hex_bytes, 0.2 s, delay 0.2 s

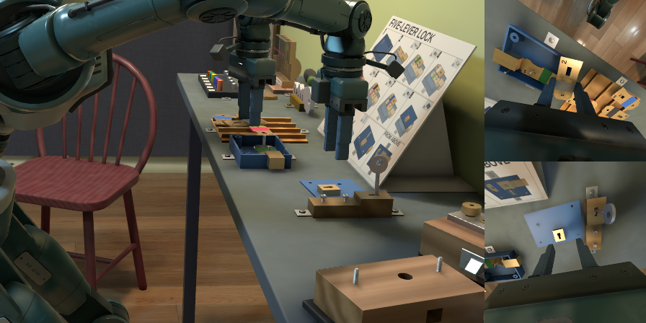R 172 350 1262, 1 100 0, 25 0 -97, 42. L 34 373 1534, 1 100 0, -46 0 89, 36. Base. Camera 438, 2 29 96, 100 -5 0

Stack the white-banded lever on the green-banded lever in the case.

8008008008008008009F380F76680E7F67F73E9FFF800800800
